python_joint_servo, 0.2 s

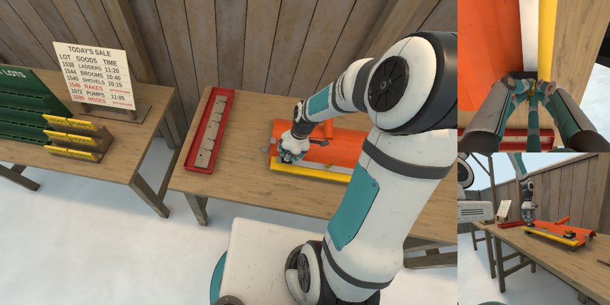R joints -7 21 125 0 34 -119, 480 49 116, 0 0 -100, -58 81 0, 9, tips 0 -18 147, 10 -4 147, 5 7 146, -7 9 148, -18 -6 146. Torso joints 751. Base. Camera 10 201 833, 52 10 -85, 20 -98 0
arm.servo_j([-0.115, 0.372, 2.179, -0.003, 0.590, -2.077])
arm.gripper.move(0.009)
arm.move_thumb(0.000, -0.018, 0.147)
arm.move_index(0.010, -0.004, 0.147)
arm.move_middle(0.005, 0.007, 0.146)
arm.move_ring(-0.007, 0.009, 0.148)
arm.move_little(-0.018, -0.006, 0.146)
torso.move(0.751)
base.move(0.000, 0.000, 0.000)

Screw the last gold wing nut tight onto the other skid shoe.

arm.servo_j([-0.114, 0.382, 2.182, -0.003, 0.577, -2.078])
arm.gripper.move(0.000)
arm.move_thumb(0.000, -0.005, 0.139)
arm.move_index(-0.009, 0.004, 0.135)
arm.move_middle(-0.006, -0.008, 0.134)
arm.move_ring(0.006, -0.008, 0.134)
arm.move_little(0.000, -0.004, 0.136)
